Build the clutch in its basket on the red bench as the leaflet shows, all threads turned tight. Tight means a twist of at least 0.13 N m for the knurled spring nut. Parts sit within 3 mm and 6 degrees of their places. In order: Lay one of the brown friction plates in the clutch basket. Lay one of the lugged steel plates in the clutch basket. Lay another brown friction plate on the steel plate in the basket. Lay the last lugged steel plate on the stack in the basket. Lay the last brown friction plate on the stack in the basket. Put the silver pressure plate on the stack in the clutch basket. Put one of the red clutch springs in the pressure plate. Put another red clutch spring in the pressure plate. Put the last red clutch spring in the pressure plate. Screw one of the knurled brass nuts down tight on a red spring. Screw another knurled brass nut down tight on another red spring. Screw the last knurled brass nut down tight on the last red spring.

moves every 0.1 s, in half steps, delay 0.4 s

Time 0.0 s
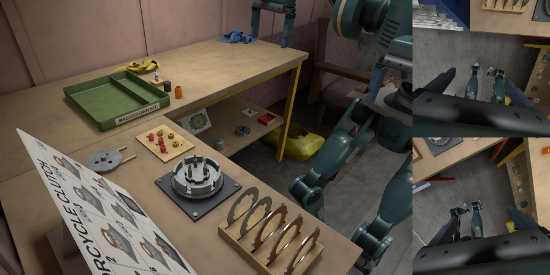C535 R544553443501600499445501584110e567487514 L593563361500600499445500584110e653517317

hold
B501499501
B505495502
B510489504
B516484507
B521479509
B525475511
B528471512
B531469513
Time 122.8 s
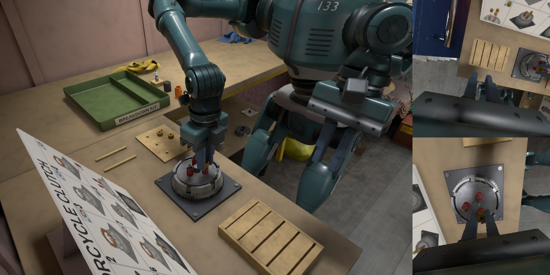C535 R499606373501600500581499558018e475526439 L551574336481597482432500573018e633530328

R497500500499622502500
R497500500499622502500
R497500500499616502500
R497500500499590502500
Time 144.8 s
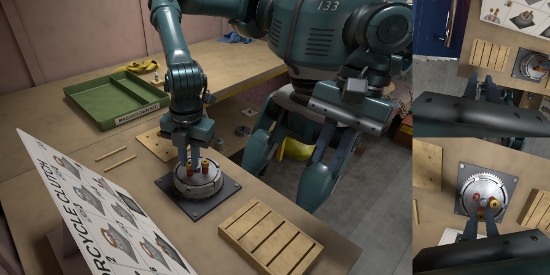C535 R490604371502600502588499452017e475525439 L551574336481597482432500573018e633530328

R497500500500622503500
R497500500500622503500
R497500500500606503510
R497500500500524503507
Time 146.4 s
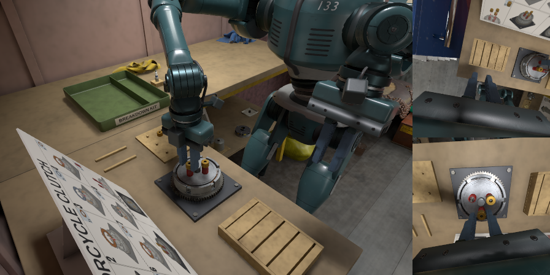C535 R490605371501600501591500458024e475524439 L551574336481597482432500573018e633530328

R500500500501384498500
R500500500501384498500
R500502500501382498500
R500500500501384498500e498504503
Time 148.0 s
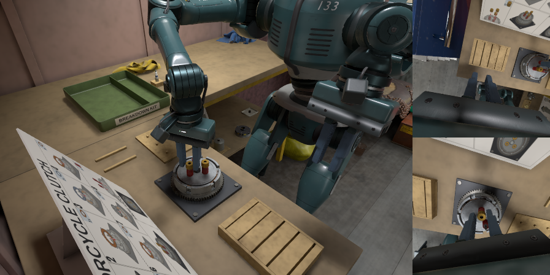C535 R490605370501600501404500527024e472534441 L551574336481597482432500573018e633530328

R500500500501420498476
R500500500500482500500e501496498
R500500500499570502500
R500500500499612502500
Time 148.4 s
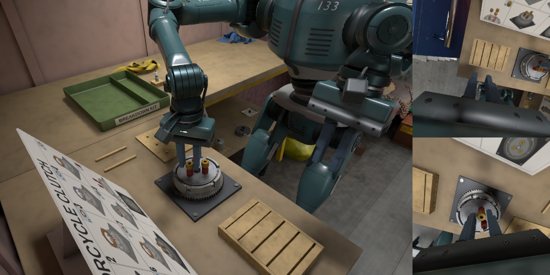C535 R490605370501600501401500513024e472534441 L551574336481597482432500573018e633530328

R500500500499620502500
R500500500500620503500e504486498
R500500500500622503500
R500500500500622503500
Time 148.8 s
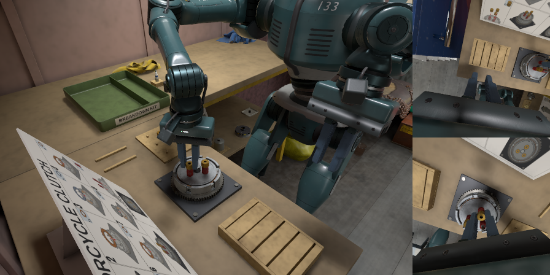C535 R490605371501600501404501529018e472534441 L551574336481597482432500573018e633530328

R501500498499620504500
R501500498498620503500
R501500498499622502500e505484496
R501500498499622502500
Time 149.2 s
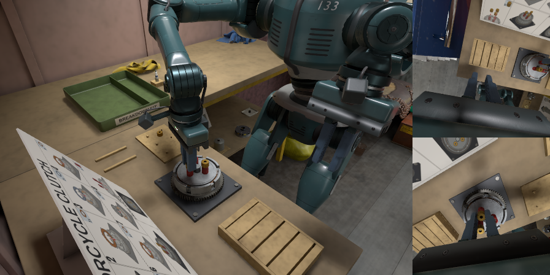C535 R490605371501600501473499596017e472531441 L551574336481597482432500573018e633530328

R501500498499620502500
R501500498498620503500
R501500498498622503500
R500500497498622503500e506482499
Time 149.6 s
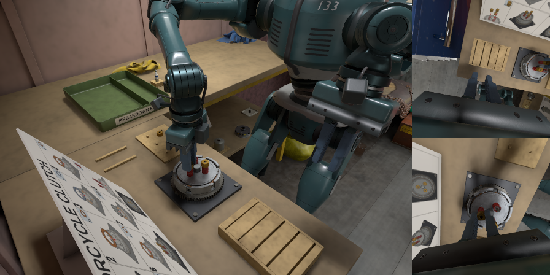C535 R490605371501600501559498581017e473529440 L551574336481597482432500573018e633530328

R500500497498620503500
R500500497498622503500
R498500499498622503500
R498500499498620503500e509478494
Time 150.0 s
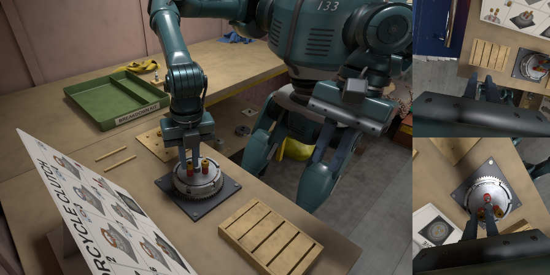C535 R490605371501600502599499516017e474527440 L551574336481597482432500573018e633530328

R498500499499620504500
R498500499499622504500
R498500499499622504500
R497500500500620503500
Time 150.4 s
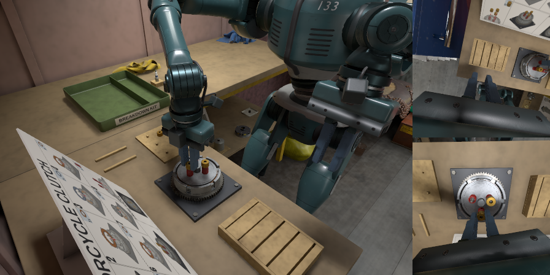C535 R490605371502600501574499433017e475524439 L551574336481597482432500573018e633530328

R497500500500620503500
R497500500500620503500e519474491
R497500500500606503510
R497500500500524503507
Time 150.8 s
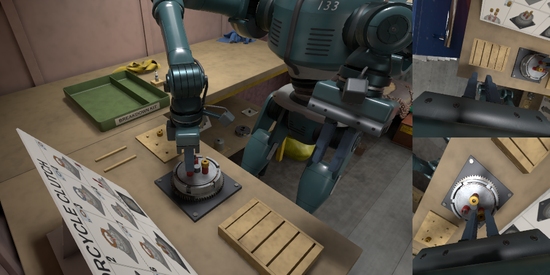C535 R490605371501600501494501400017e477520438 L551574336481597482432500573018e633530328

R498500499500432500500
R500500500501388498500
R500500500501380498500
R502500501501378498500
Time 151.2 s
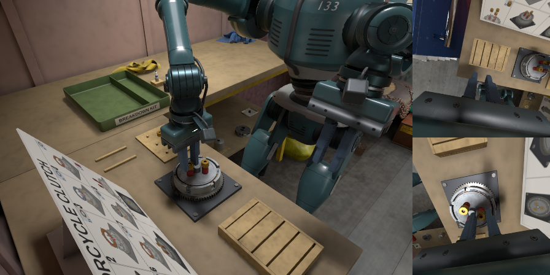C535 R490605370501600501431501428027e480516436 L551574336481597482432500573018e633530328

R500502500501378498500
R500502500501380498500
R500500500501380498500
R500500500501378498500
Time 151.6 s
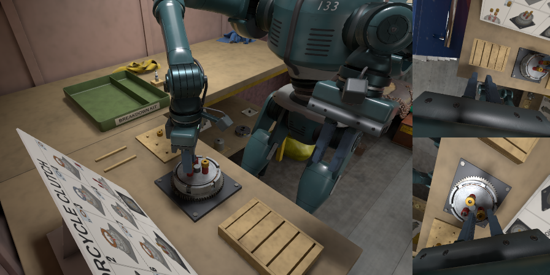C535 R490605371501600501509501400024e477520438 L551574336481597482432500573018e633530328

R500500500501380498500
R500500500501380498500
R501500498501378498500e497510500
R502502501501378498500
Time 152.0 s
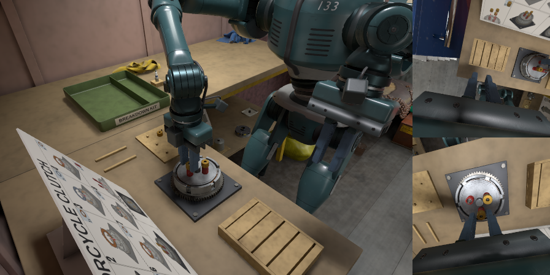C535 R490605371501600501577500436024e475524439 L551574336481597482432500573018e633530328

R500500500501380498500
R500500500501380498500
R500500500501380498500
R500500500501380498500
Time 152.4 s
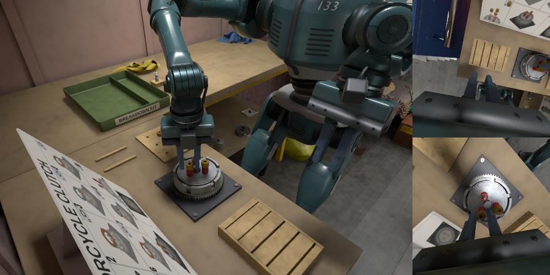C535 R490605370500600501595499530024e474527440 L551574336481597482432500573018e633530328

R500500500501378498500
R500500500501378498500e500506497
R500500500501378498500
R501500498501380498500
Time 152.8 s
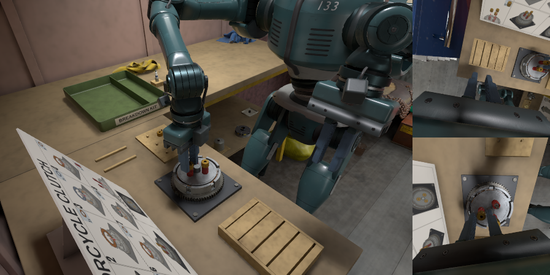C535 R490605371500600501536499593024e473530441 L551574336481597482432500573018e633530328

R500500500503380500500
R500500500503380500500
R500500500501380498500
R500500500501378498500
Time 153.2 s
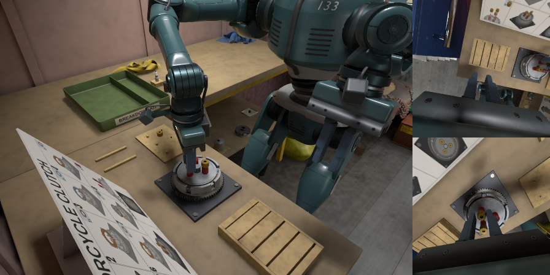C535 R490605370501600501460500592024e472531441 L551574336481597482432500573018e633530328

R500500500501386498500
R500502500501428498500
hold
R500500500500496500500
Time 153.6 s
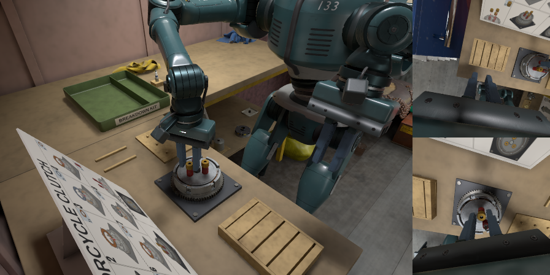C535 R490605370500600501404500526024e472534441 L551574336481597482432500573018e633530328

hold
hold
R500500500499550502476e502490497
R500500500499600502500
